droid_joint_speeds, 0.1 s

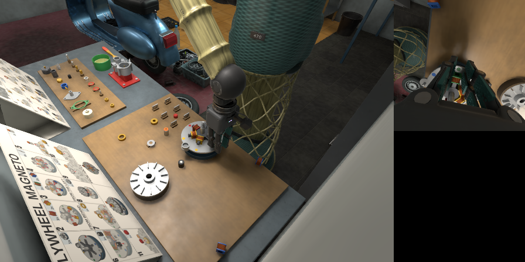R joints 126 9 44 107 -59 -48 0, 661 58 88, 1 0 -100, 94 -33 1, 21. Torso joints 682. Base. Camera 1115 207 655, -60 -30 -74, -48 88 3

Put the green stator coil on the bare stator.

[0.04, 0.06, -0.05, 0.09, -0.03, 0.04, -0.01, 1.00, 0.000, 0.000, 0.000, 0.00]
